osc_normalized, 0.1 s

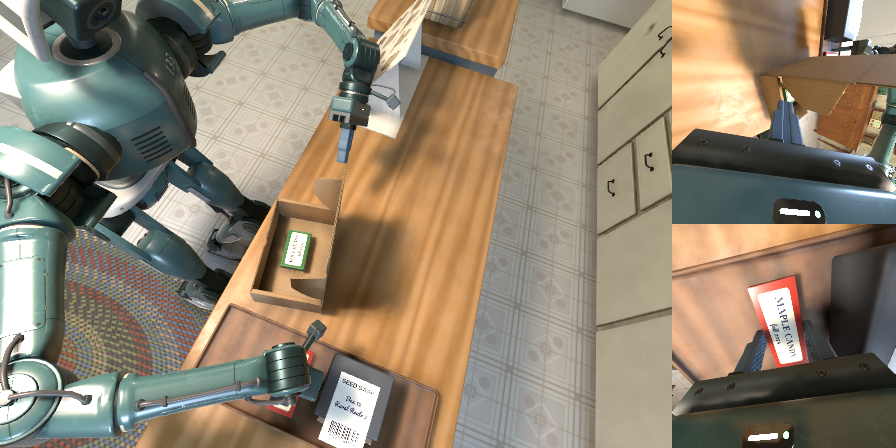R 508 -346 26, 0 -1 -100, 100 -1 0, 52. L 458 104 168, 10 -70 -71, -28 -70 66, 0. Base. Camera 543 -373 762, -7 46 -88, 95 31 9

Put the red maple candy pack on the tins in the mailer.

[0.000, 0.000, 0.013, 0.000, 0.000, 0.000, 0.11, 0.000, 0.000, 0.000, 0.000, 0.000, 0.000, 1.00, 0.000, 0.000, 0.000]
